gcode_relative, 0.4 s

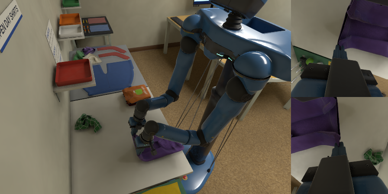R 494 -16 116, 27 5 -96, 96 1 27, 4. L 500 119 116, 28 -5 -96, -96 -1 -28, 4. Base. Camera 649 606 1023, -25 -69 -68, -95 32 3

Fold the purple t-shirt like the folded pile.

T1 G91 G1 X-49.5 Y-0.8 Z21.7 A0.0 B-8.8 C-0.4 S0.0
T2 G91 G1 X-52.4 Y-0.2 Z21.0 A-0.3 B-9.1 C0.6 S0.0
